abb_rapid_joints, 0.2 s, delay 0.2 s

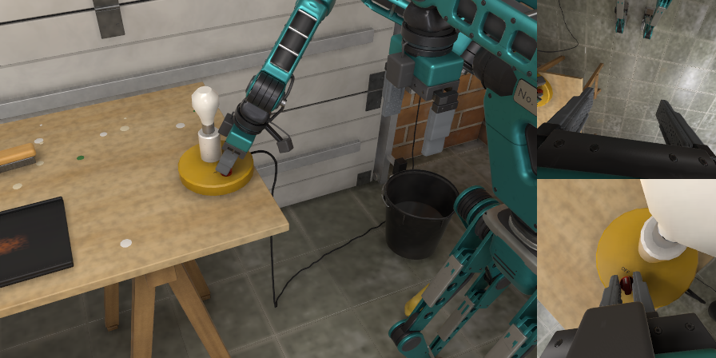R joints -57 132 30 99 -102 50 -92, 528 -376 897, 36 -25 -90, -57 -82 0, 21. L joints 129 11 -90 90 -52 97 -99, 346 -22 1172, 0 0 -100, 0 100 0, 94. Torso joints 175. Camera 765 490 1611, -27 -71 -65, -93 37 -2
T_ROB_R: MoveAbsJ [-56.7,132.2,30.5,99.0,-102.1,49.7,-92.3], vmax, fine, tool0;
T_ROB_R: g_MoveTo 20.9;
T_ROB_L: MoveAbsJ [128.8,10.8,-90.1,89.5,-51.7,96.9,-98.9], vmax, fine, tool0;
T_ROB_L: g_MoveTo 94.0;
Set_torso [175.4];

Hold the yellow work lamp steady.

T_ROB_R: MoveAbsJ [-49.5,130.1,31.6,103.1,-98.0,56.0,-91.9], vmax, fine, tool0;
T_ROB_R: g_MoveTo 69.6;
